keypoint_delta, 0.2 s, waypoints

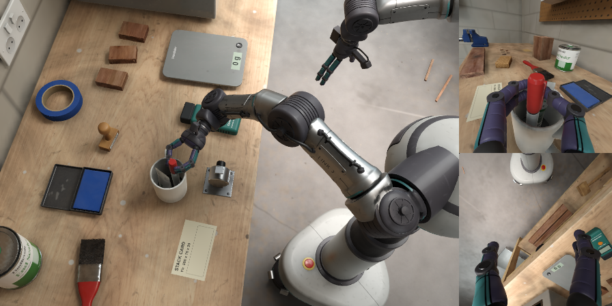R 272 769 590, 0 100 0, -80 0 -60, 83, tips 0 -50 96, 8 49 97, -8 49 97. L -90 846 380, -57 13 -81, -82 0 57, 12, tips 0 12 96, 8 -12 96, -8 -12 96. Camera 1848, 3 90 44, 100 -4 0

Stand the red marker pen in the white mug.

R500500500 L501501500496501503503500498t500501500i500499500m500499500
